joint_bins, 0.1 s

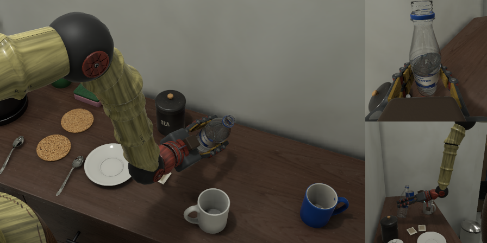R joints -15 21 69 81 -10 -59 32, 665 216 120, 84 39 -38, 19 -86 -47, 60. Torso joints 348. Camera 240 -531 1118, 27 61 -74, 92 -40 1

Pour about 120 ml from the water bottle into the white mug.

130 128 131 130 125 120 142 103 128
